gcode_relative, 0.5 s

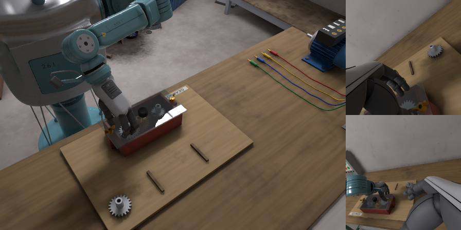R 436 -205 294, -12 82 -56, 98 0 -21, 96, tips 15 -12 123, 21 106 124, 4 106 125. L 622 21 94, 0 0 -100, -94 -34 0, 37, tips 13 -20 125, 24 -72 125, 6 -71 126. Camera 1074 -132 655, -55 39 -74, 56 83 3

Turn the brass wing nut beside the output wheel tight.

T1 G91 G1 X0.0 Y-0.1 Z0.0
T2 G91 G1 X12.2 Y0.5 Z-0.2 A0.1 B0.2 C-3.0 S31.1
T2 M100 (thumb) 1.9 -1.9 -0.7
